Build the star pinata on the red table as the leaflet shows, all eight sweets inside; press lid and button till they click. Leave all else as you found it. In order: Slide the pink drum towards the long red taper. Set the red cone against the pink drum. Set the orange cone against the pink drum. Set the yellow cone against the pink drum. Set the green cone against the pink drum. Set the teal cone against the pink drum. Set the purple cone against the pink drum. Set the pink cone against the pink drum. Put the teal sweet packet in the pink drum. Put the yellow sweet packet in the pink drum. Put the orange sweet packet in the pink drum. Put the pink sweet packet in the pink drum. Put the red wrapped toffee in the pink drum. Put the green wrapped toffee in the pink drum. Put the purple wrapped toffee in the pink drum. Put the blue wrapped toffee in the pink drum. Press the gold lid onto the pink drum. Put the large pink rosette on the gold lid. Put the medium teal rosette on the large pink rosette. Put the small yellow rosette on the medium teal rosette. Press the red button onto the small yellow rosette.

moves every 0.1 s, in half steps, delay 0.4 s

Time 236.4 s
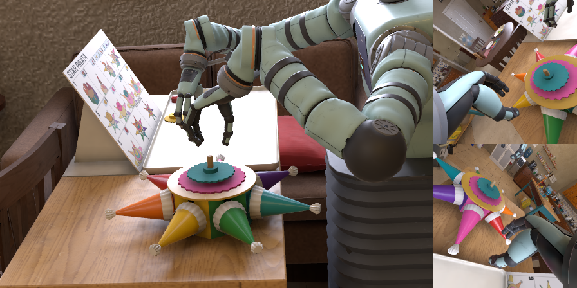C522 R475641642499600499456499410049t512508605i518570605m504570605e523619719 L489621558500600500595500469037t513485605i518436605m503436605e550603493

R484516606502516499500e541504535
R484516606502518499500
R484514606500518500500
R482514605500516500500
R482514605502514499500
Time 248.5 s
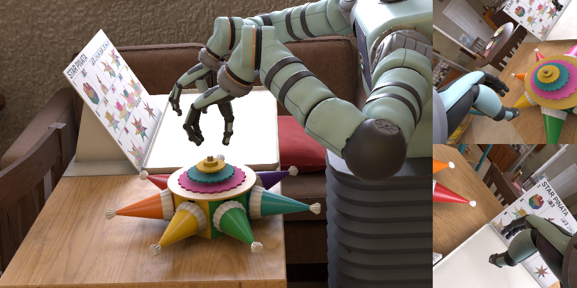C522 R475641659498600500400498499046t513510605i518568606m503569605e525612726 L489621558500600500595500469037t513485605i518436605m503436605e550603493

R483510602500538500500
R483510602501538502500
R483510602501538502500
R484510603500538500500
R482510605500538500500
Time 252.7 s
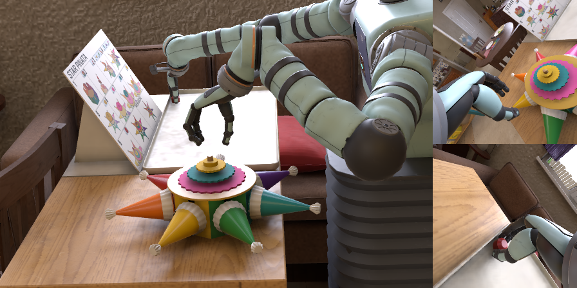C522 R456672776500600500482500598022t513521604i518554606m503556605e532614733 L489621558500600500595500469037t513485605i518436605m503436605e550603493

Rt501516497i499489496m501498498
R505494497t501516497
R507474483500494500500m500497498
R511454463500488500500
R516454435500482500500m500496499e540484540
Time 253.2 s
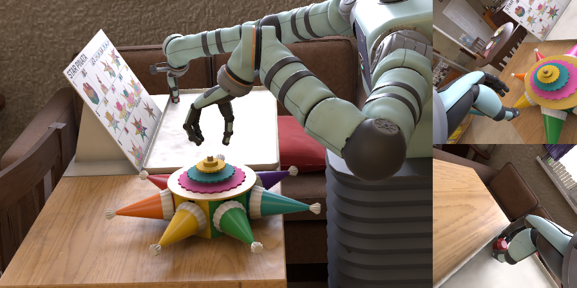C522 R456672776500600500482500598020t513520604i518552606m503552605e532614733 L489621558500600500595500469037t513485605i518436605m503436605e550603493

R521464410500476500500t502516495i499488496m500495498
R523472399499472498500t502518495i499487496
R520474396497470499500t502519494i499487495
R519478394497470499500m500495498
R518478395499470498500
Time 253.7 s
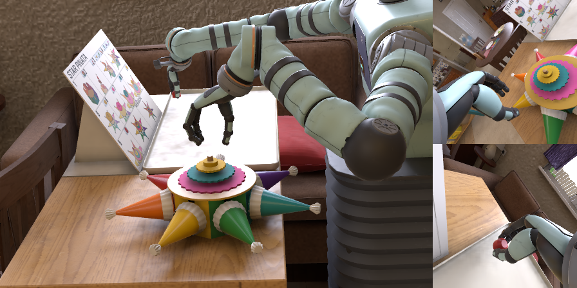C522 R458665765500600501472499596019t512521604i518552605m503553605e539612740 L489621558500600500595500469037t513485605i518436605m503436605e550603493

R516478394499468498500
R516478394499466498500
R518478395497466499500
R518478395497464499500
R516478394499464498500e479498488
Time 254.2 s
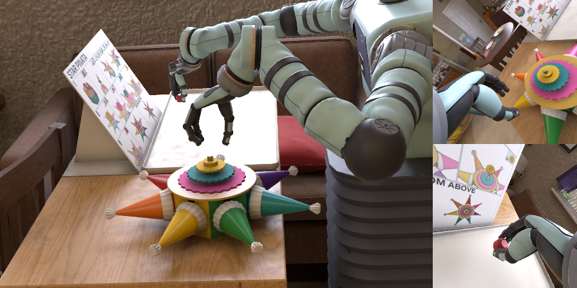C522 R464659734500600501443499582018t512522604i517553605m503552605e546611745 L489621558500600500595500469037t513485605i518436605m503436605e550603493

R516478394500464500500
R516476394500464500500
R516478394499464498500
R515478395497462499500
R516478397497462499500
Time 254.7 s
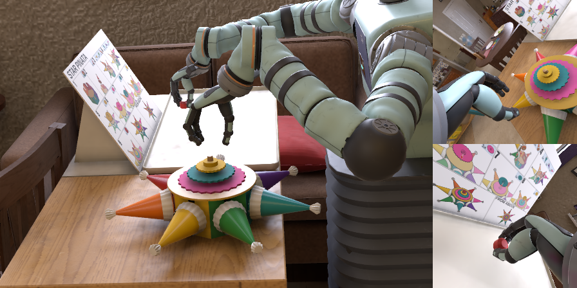C522 R467654708500600501422499562018t512522604i517553605m503552605e543611743 L489621558500600500595500469037t513485605i518436605m503436605e550603493

R517476398500464500500
R516476397500464500500
R518478395497464499500
R517478398497464499500
R517478398500464500500
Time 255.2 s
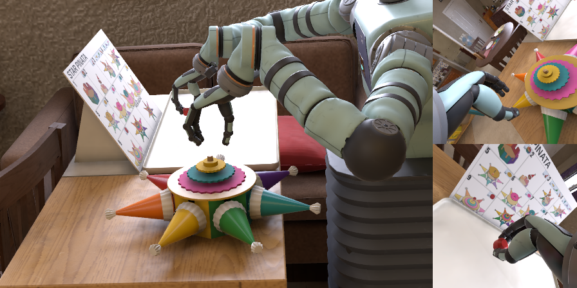C522 R471648676500600501404499528018t512522604i517553605m503552605e532613734 L489621558500600500595500469037t513485605i518436605m503436605e550603493

R517478398500464500500
R517476398498466501500
R519476397498466501500
R520478399497466499500
R518478400497468499500
